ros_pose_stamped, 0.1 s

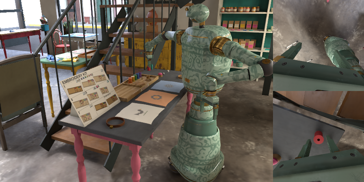R 101 -805 893, 0 0 -100, -27 -96 0, 50. L 259 401 891, 0 0 -100, 0 -100 0, 110. Base. Camera 1123 1454 1520, -34 -88 -35, -93 37 -2
right_pose: {position: {x: 0.1013, y: -0.8047, z: 0.8933}, orientation: {x: 0.991, y: -0.137, z: -0.002, w: 0.001}}
right_gripper: {position: 0.0505}
left_pose: {position: {x: 0.2588, y: 0.4015, z: 0.8908}, orientation: {x: -1.000, y: 0.000, z: 0.000, w: 0.000}}
left_gripper: {position: 0.1100}
base: {forward: 0.0000, left: 0.0000, turn_left: 0.000}

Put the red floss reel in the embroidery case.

right_pose: {position: {x: 0.1015, y: -0.8046, z: 0.8928}, orientation: {x: 0.991, y: -0.137, z: -0.001, w: 0.001}}
left_pose: {position: {x: 0.2587, y: 0.4016, z: 0.8908}, orientation: {x: -1.000, y: 0.000, z: 0.000, w: 0.000}}
